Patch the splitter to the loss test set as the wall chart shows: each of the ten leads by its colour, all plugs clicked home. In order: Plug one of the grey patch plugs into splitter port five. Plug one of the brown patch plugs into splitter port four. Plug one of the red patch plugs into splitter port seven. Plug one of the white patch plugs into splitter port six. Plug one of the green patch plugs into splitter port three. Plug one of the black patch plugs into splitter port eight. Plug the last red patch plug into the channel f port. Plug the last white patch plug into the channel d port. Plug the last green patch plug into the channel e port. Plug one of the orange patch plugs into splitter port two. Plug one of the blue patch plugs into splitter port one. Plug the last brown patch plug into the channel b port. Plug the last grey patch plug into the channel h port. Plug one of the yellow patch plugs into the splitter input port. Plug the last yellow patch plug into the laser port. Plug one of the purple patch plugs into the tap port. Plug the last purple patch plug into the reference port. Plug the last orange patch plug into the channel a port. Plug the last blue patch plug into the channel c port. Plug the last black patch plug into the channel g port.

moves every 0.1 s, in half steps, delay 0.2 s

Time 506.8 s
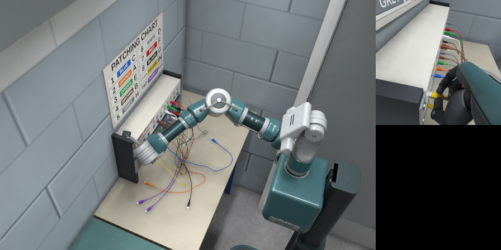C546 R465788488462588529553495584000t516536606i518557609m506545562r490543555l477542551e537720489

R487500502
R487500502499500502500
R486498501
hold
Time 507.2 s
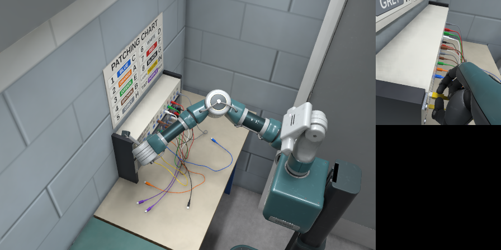C546 R464787488462587530554495584000t514537605i518557610m506545562r490543555l477542551e536721488

hold
Rt507520487
hold
hold
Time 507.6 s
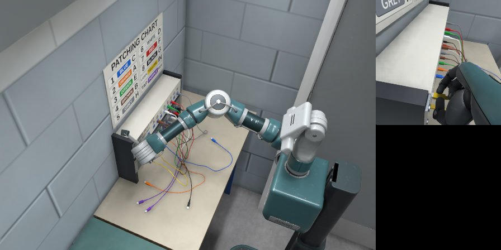C546 R463787489462587530555495584000t514538605i518557610m506545562r490543555l477542551e536721488

hold
hold
R501498494
R505498491
hold
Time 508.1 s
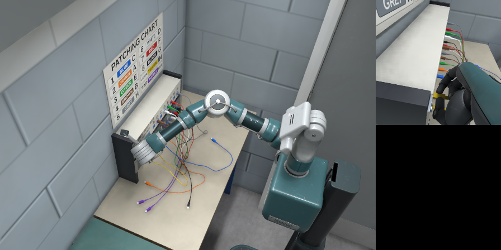C546 R463787489462587530555495584000t514538605i519557610m506545562r490543555l477542551e536721488

R505498491
R504498493
hold
hold
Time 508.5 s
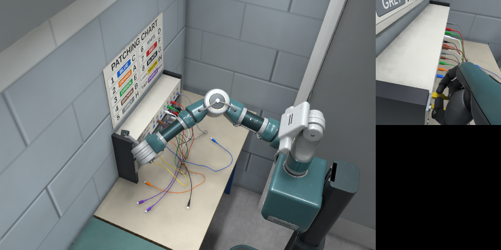C546 R463788489461587530554495584000t516537606i519557610m506545562r490543555l477542551e537720488

R505498491
R508498491
hold
hold
hold
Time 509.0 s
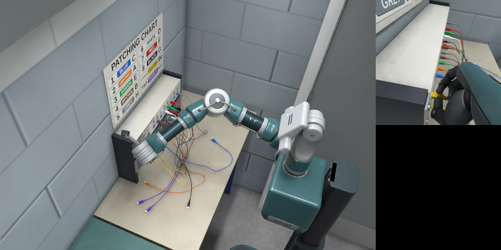C546 R464788488461587530554495584000t517537606i519557610m506545562r490543555l477542551e537720488

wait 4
R503498495
R500498496
hold
hold
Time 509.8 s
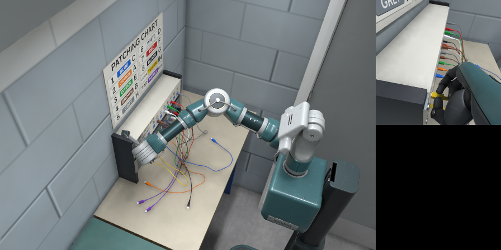C546 R464788488462587530554495584000t517537606i519557610m506545562r490543555l477542551e537720488

Rt504516490i504482487
Rt501506497i501493496
Rt500499500i500501500
hold
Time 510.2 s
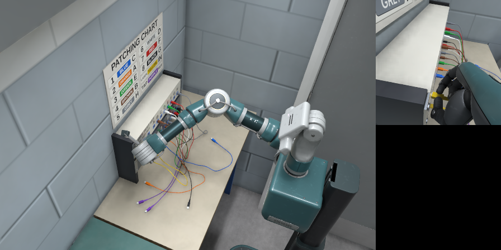C546 R464788488462587530554495584000t517537606i518557610m506545562r490543555l477542551e537720488

Rt500498500i500502500
Rt500497500i500502500
R501498498t500495500i500504499
Rt500498500i500504499
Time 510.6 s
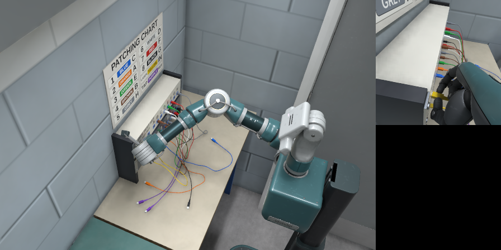C546 R464788488461587530554495584002t517535606i518559610m506545562r490543555l477542551e537720488

Ri500502499
Rm500499505r500499502l501498503
Rt501500500i500499499m500498507r500498506l501499503
Rm500498508r500499504l501499504
